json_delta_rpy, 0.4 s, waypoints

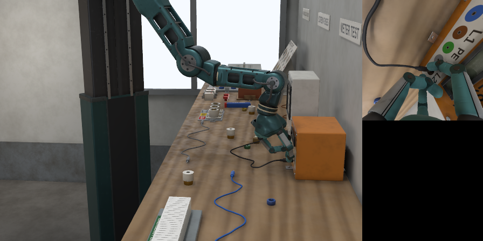R 488 276 906, 30 33 -90, 60 67 44, 29, tips 0 29 106, 17 10 147, -17 10 147. Base. Camera 1476 -755 1398, -81 53 -25, 55 83 -2

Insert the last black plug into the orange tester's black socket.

{"arm": {"position": {"x": -0.6, "y": -0.5, "z": -0.5}, "rotation": {"roll": 0.0, "pitch": 0.1, "yaw": 0.0}, "thumb": {"thumb_x": 0.0, "thumb_y": 0.6, "thumb_z": 0.3}, "index": {"index_x": 0.2, "index_y": 0.3, "index_z": 3.6}, "middle": {"middle_x": -0.2, "middle_y": 0.3, "middle_z": 3.6}}, "base": {"forward": 0.1, "left": 0.0, "turn_left": 0.0}}
